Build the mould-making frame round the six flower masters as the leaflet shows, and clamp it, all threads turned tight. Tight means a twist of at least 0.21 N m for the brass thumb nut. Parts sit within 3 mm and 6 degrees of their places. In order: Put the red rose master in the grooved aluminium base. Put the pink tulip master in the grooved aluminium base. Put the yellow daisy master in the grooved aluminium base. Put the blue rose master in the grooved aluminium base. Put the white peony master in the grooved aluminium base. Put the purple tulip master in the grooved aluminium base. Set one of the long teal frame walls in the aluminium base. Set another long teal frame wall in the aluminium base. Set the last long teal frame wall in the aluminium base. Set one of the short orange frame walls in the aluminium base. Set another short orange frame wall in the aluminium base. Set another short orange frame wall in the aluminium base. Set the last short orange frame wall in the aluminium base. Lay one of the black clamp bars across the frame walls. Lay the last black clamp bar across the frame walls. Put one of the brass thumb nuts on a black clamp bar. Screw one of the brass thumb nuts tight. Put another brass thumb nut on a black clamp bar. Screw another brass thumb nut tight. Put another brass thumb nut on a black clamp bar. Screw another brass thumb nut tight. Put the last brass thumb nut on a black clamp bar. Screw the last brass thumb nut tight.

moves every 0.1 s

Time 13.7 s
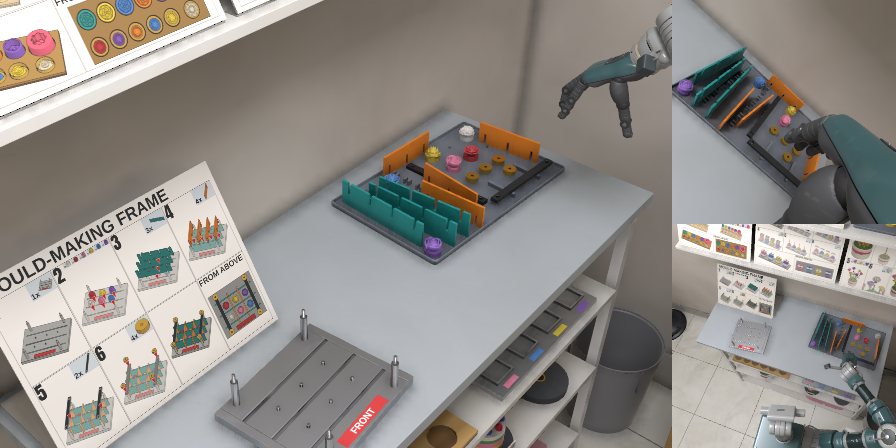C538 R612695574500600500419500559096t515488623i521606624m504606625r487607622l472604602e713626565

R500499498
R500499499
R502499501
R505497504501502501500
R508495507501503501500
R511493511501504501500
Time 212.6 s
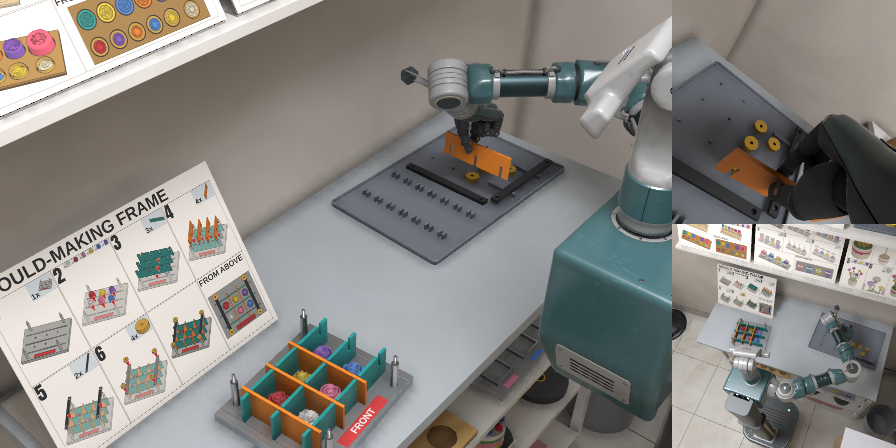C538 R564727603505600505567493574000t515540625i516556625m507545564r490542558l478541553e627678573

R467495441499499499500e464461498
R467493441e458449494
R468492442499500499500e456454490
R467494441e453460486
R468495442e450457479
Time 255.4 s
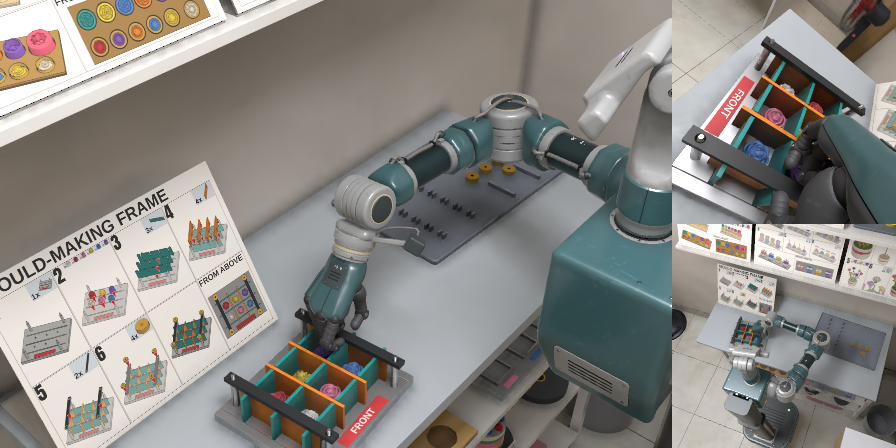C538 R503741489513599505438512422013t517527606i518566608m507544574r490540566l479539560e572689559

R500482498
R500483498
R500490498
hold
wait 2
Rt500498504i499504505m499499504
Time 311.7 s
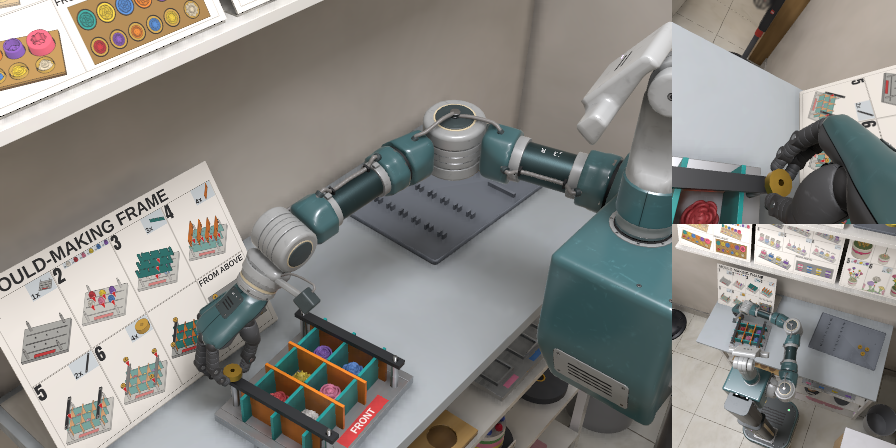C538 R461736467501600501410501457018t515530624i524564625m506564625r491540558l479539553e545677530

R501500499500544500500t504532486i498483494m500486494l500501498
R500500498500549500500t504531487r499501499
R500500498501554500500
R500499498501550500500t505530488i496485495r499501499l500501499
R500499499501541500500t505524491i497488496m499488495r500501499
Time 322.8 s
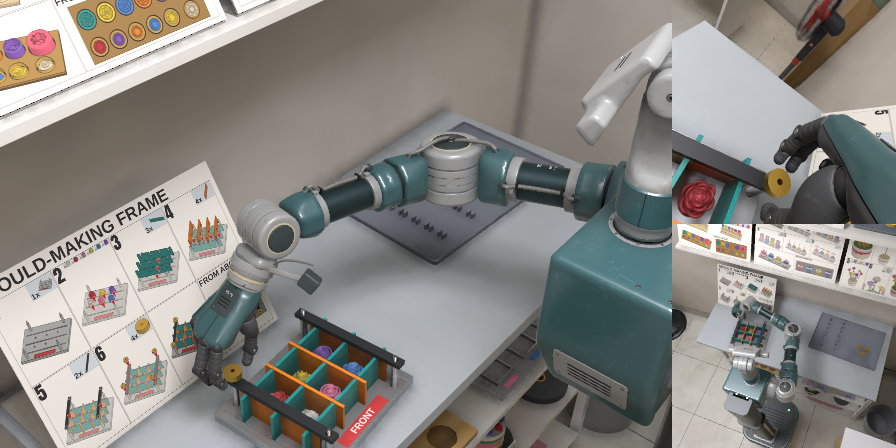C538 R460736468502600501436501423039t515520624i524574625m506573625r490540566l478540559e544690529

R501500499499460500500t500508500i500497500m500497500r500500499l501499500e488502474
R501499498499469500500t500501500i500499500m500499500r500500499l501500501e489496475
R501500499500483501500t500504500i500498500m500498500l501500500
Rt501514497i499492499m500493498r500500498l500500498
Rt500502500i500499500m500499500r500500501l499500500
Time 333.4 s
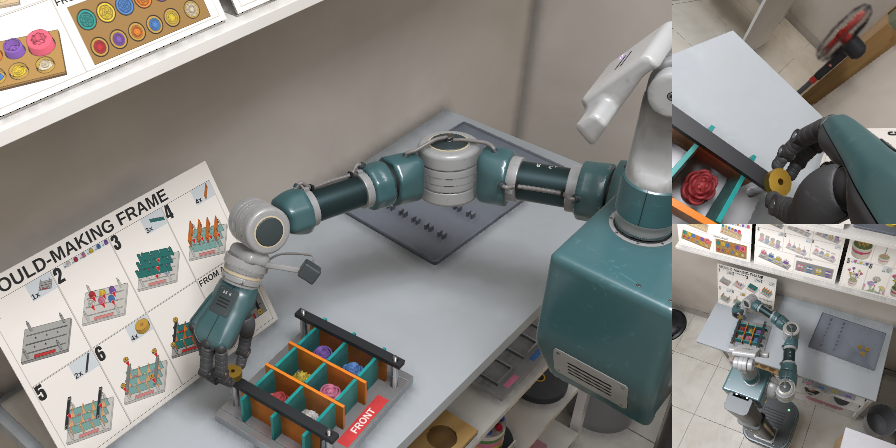C538 R461736468501600500439501421019t516531624i523565625m505564624r491540561l479539555e543688527

R500501499500540500500t502526490i499486496m501489496l500500498e508481516
R501501499500541501500r500501497l500501498
R501501499500542500500t502530487i498485495m501487495l500501498
R500500498501544500500t503535484i497482494m500485493
R500500498501548500500m499484493r499501499l500501499
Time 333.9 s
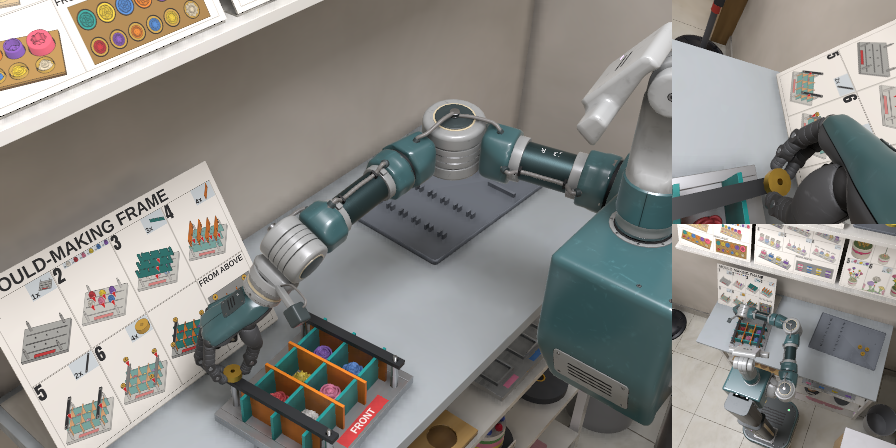C538 R461736467502600500401502484019t515531624i525564625m507564624r491541557l479540552e544677529

R500500498500553500500r499501499
R500500499500551500500l500501499
R500500499501544500500t504533485i496484494m500485493r500501499
R500499499501529500500t502517494i498492497m500493497
R500499500501514500500t501500500i501500500m500500501r500500501l500500501
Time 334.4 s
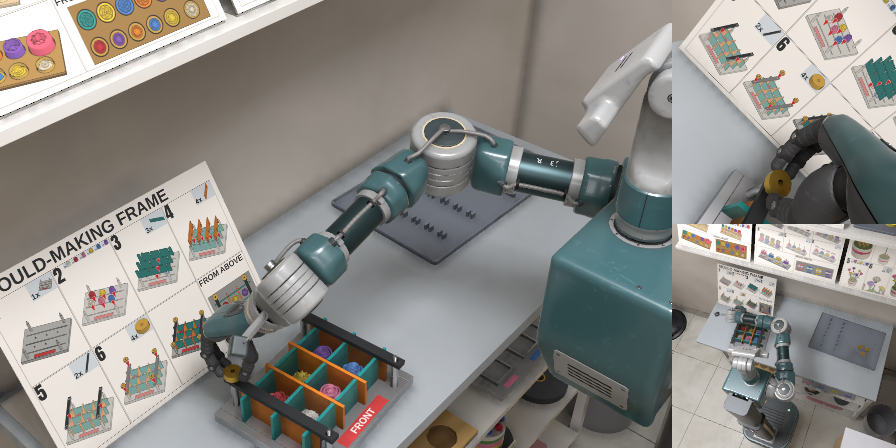C538 R461736467501600499414501552020t513529624i524564625m506565624r490542556l478542551e538674515

Rt501500500i501501500m500501500r500499501
Rt501500500i500502500m500502500
R501500499t501500499i500503500m500502499
Rt501499499i500504500m500503500
Rt501498499i500503500m500502500
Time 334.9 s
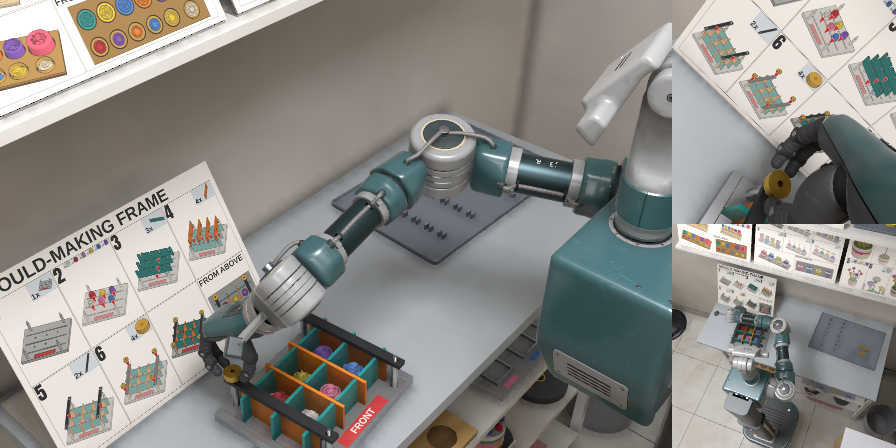C538 R460736467501600500415501553027t514526623i525568625m506568624r490541557l478542552e538674514

Ri500501500m500501500
R502499500500492500500t501493500i500504500m500505500r500499504l500500501
R502499500499479500500t500494501i499504500l501498505
R501499501499464499500t500496501l501499503
R501499501499453499500m500502501r500500502
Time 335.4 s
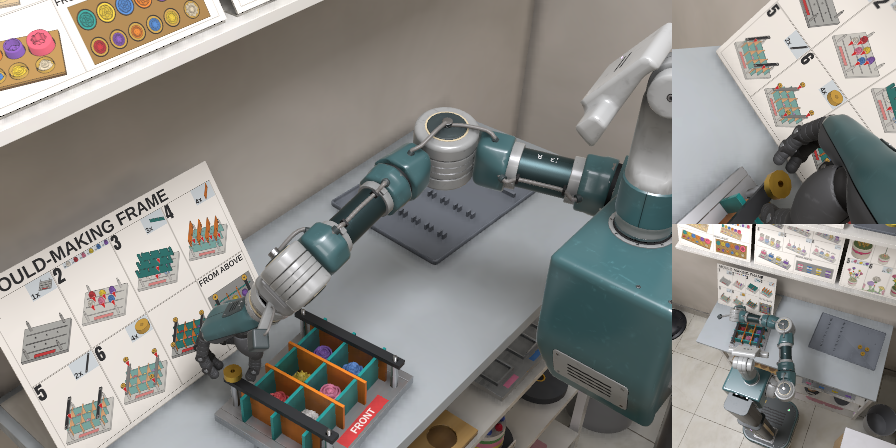C538 R460736467502600500402502520038t515519624i524573625m506573625r490540561l479540555e540675521

R502499501500449500500r500500502l500500502
R502500500499451501500i500501500r500500502e513541525
R501500500499454501500r500500502e507533514
R501502501499456500500r500500502l500500502
R500498500499457500500r500500502e497510494
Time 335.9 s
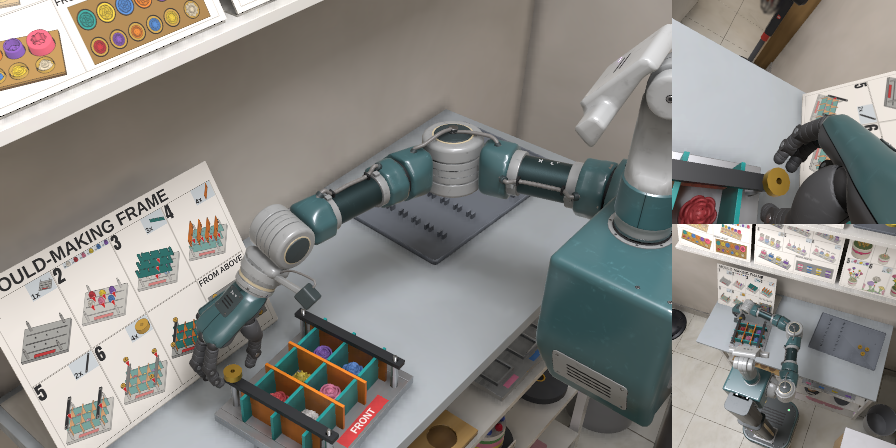C538 R461736468502600501420502441039t515519624i524574625m506574625r490540564l478540558e545686531

R500500499499459500500t500501500i500501500r500500502l501499502
R500500499499462500500t501508499i499497500m500496499r500500501l501499500e492506481
R501501499500472500500t500502500i500499500m500497500l500499501
R501498499500486501500t500505499i500498500m500497499
Rt501514497i500493499m500493498r500500498l500501498e499498498
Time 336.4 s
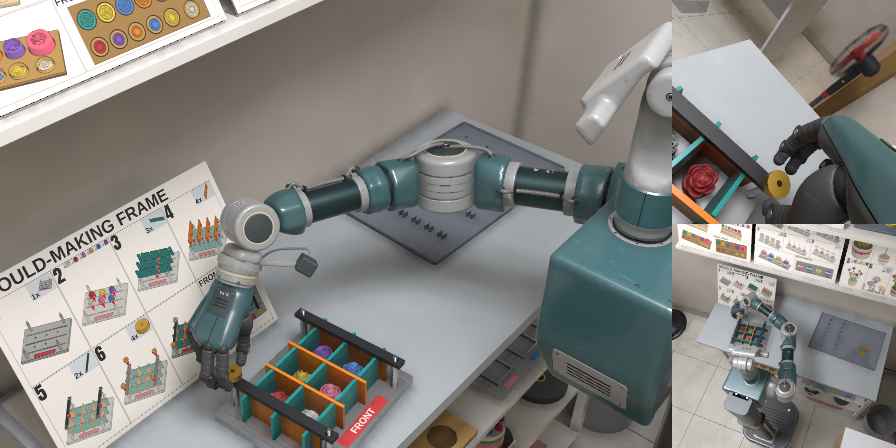C538 R460736467501600500455500410031t515525623i524572625m506570625r490540566l478539560e542690524

Rt500500501i500500501m500499500r500500501l501500500
Rt500495501i500501500m500502501r500500501
Rt499492501l500500501
Rt500496500
Rt500503500i500498500m500498500
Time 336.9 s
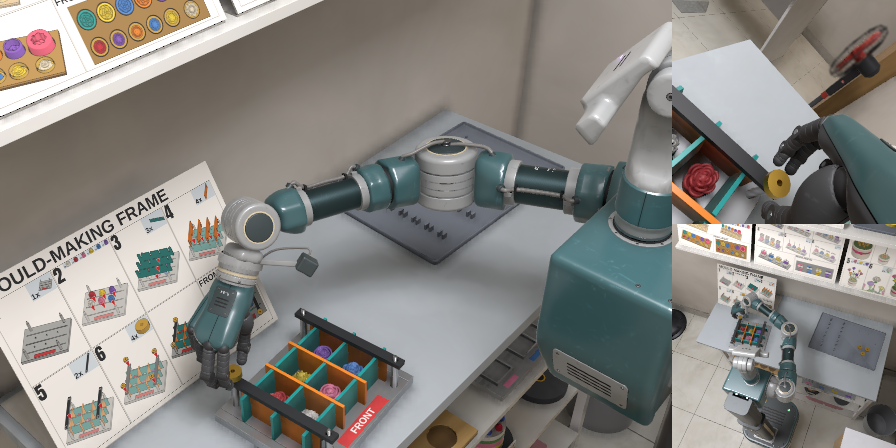C538 R460736467501600500455500411034t515522624i524571625m506571625r490540566l479539559e542689524

R501500500t500510500i500493500m500492500
Rt500511500i500490500m500490500
Rt500504500i500491500m500495500
Rt501506498i499499499m500498498
Rt502521492i498493497m500491495r500500497l500500498
Rt504534485i498486495m500485493l501500497
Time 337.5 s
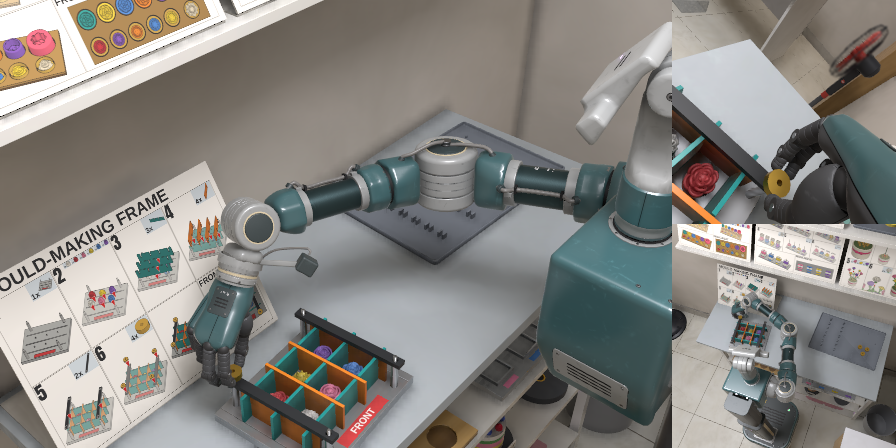C538 R460736468501600500455500411021t515529624i523566625m506564625r490540565l478539559e542689524

Rt505536483i498483494m499483492r500500497
R501499499500502500500t505535484i497482494m499482492r500500497l501501498
R501500498500514500500r500500497l500500498
R500501498500528500500m500482492r500500497l500500498
R501501499500537500500t505536483r500500497l500500498
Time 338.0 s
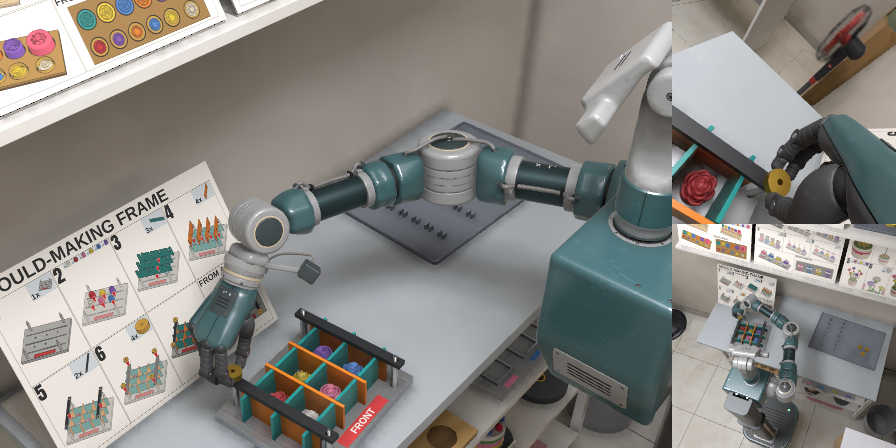C538 R460736468501600500439501421019t515530624i523565625m506563624r490540561l479540555e544687528

R501501499500539500500e506483512
R501501498500539500500r500501497l500501498e502495505
R500500498500539500500
R500500498500537500500
R500500498501525500500r499501499l500501499
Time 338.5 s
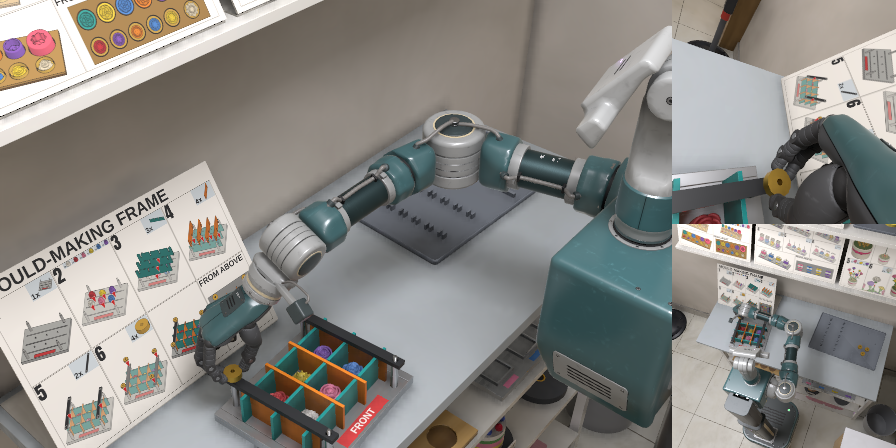C538 R461736467501600499403501476018t510531623i523564625m506563625r491541557l479541552e545681530

Rt511535484l500501499
R500500499500503500500
Rt514534485i498485495r500502499
hold
Rt515533486i498486495m499484493
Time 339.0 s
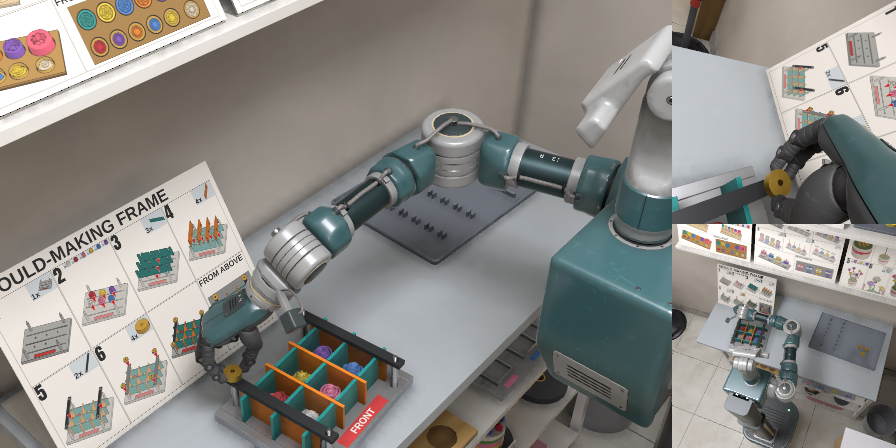C538 R461736467500600499401500485017t509531623i524563625m506563625r490543556l478542551e544680529

R500500498500504499500t515532486i497486495e498506498
R500500498500508500500m499485493
R500500498500511500500m499486494
R500500498500511500500t514532487
R500500497500511499500
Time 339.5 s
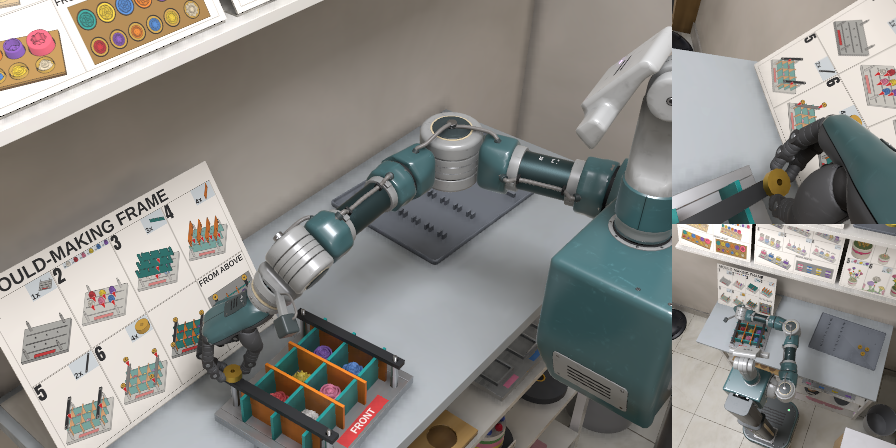C538 R461736468500600499400500498017t511531624i524564625m505562624r490543556l478542551e543681528

R500500497500511499500
R500500498500511500500
R500500498500511500500t515531487m501488495
R500500497500511500500
R500500497500511499500
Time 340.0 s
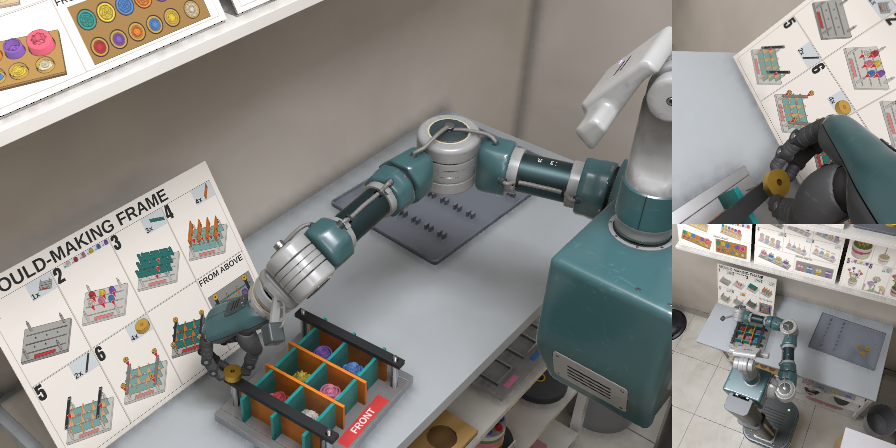C538 R461736467500600499401500516018t511530624i524564625m506563625r490543556l478542551e542681524

R500500497500511499500t516531487
R500500498500511500500t511531487m499486494
R500500498500511500500t510532486i497487495
R500500499500511500500
R500500499500511499500
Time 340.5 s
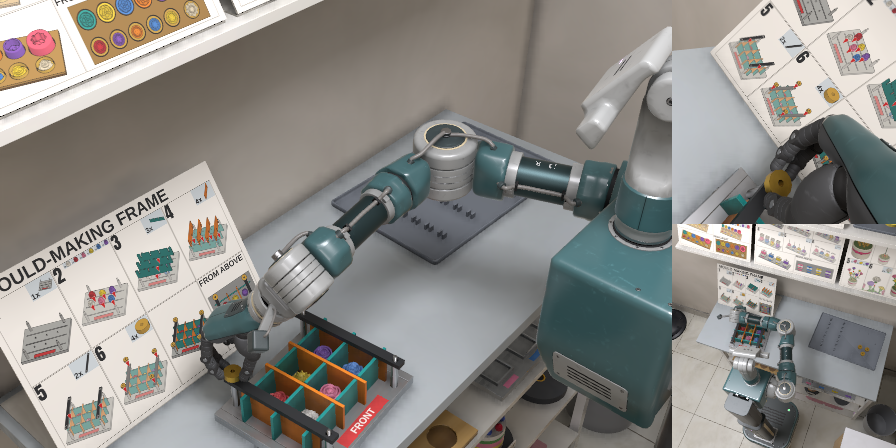C538 R461737467500600499406500533018t516530624i524563625m505564625r490543556l478542551e540681521

R500500499500512499500t510533485i497486495m500485493
R500499499500512499500
R500499499500512500500
R501499501500511500500t502531486m501483492
R504499500499510499500t492517493i499489496m501483493
